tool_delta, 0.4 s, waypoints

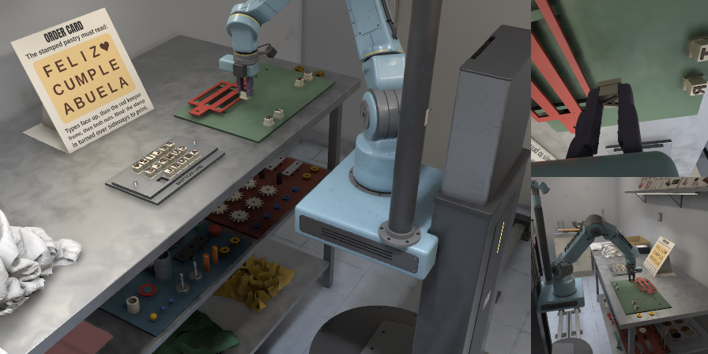R -58 822 1692, 1 100 1, 84 -1 -54, 17. Base. Camera 1739, -1 55 84, 100 1 0

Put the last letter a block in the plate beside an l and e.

R341517490500499500493
